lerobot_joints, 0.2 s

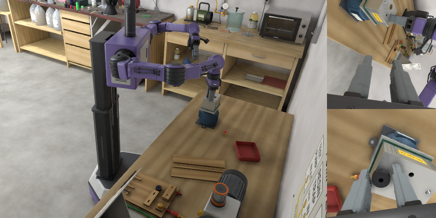R joints 98 23 79 86 67 100 -164, 530 -52 193, 1 0 -100, -26 96 0, 34. L joints 152 93 38 128 113 69 23, 415 200 331, 19 -80 -57, 15 -56 82, 30. Torso joints 787. Base. Camera 451 -1417 934, -11 84 -53, 98 17 6
{"right_j1.pos": 98.2, "right_j2.pos": 22.8, "right_j3.pos": 79.4, "right_j4.pos": 86.0, "right_j5.pos": 66.9, "right_j6.pos": 100.0, "right_j7.pos": -164.0, "right_grip.pos": 36, "left_j1.pos": 151.7, "left_j2.pos": 93.2, "left_j3.pos": 38.2, "left_j4.pos": 127.6, "left_j5.pos": 113.3, "left_j6.pos": 68.9, "left_j7.pos": 23.5, "left_grip.pos": 32, "t1.pos": 787.3, "forward.pos": 0.0, "left.pos": 0.0, "turn_left.pos": 0.0}

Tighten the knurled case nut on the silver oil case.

{"right_j1.pos": 98.2, "right_j2.pos": 22.8, "right_j3.pos": 79.4, "right_j4.pos": 85.9, "right_j5.pos": 66.9, "right_j6.pos": 100.1, "right_j7.pos": -164.1, "right_grip.pos": 36, "left_j1.pos": 151.7, "left_j2.pos": 93.2, "left_j3.pos": 38.2, "left_j4.pos": 127.5, "left_j5.pos": 113.3, "left_j6.pos": 68.9, "left_j7.pos": 23.5, "left_grip.pos": 32, "t1.pos": 787.3, "forward.pos": 0.0, "left.pos": 0.0, "turn_left.pos": 0.0}
